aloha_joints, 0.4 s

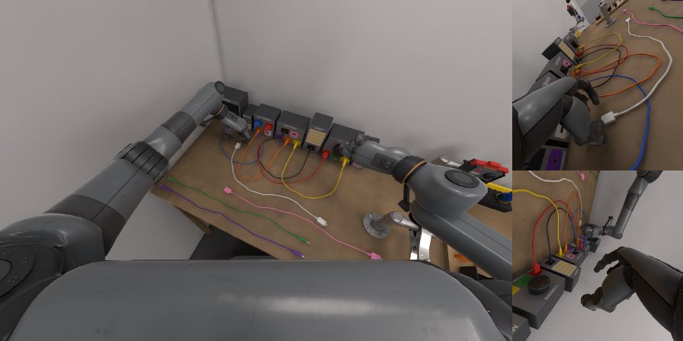R joints -53 70 16 137 -28 2 12, 449 -299 1045, 91 -19 -38, 22 98 2, 29, tips 25 14 124, 27 85 125, 6 35 77, -12 33 68. L joints 55 21 -36 49 86 -81 -78, 635 73 847, -3 -5 -100, 18 98 -5, 18, tips 17 -23 108, 26 -70 109, 6 -44 75, -13 -41 67. Torso joints 687. Base. Head 0 58. Camera 120 -2 1427, 53 0 -85, 0 -100 0
[0.961, 0.361, -0.629, 0.861, 1.502, -1.417, -1.368, 0.18, 0.017, -0.023, 0.108, 0.026, -0.070, 0.109, 0.006, -0.044, 0.075, -0.013, -0.041, 0.067, -0.922, 1.217, 0.280, 2.399, -0.495, 0.031, 0.207, 0.30, 0.025, 0.014, 0.124, 0.027, 0.085, 0.125, 0.006, 0.035, 0.077, -0.012, 0.033, 0.068, 0.687, 0.000, 0.000, 0.000, -0.001, 1.014]

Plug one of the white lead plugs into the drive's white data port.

[0.977, 0.344, -0.635, 0.813, 1.499, -1.414, -1.391, 0.18, 0.017, -0.022, 0.108, 0.026, -0.070, 0.109, 0.006, -0.045, 0.074, -0.013, -0.041, 0.067, -0.920, 1.216, 0.280, 2.396, -0.495, 0.035, 0.207, 0.30, 0.025, 0.015, 0.124, 0.027, 0.085, 0.125, 0.006, 0.035, 0.077, -0.013, 0.033, 0.068, 0.687, 0.000, 0.000, 0.000, -0.001, 1.014]
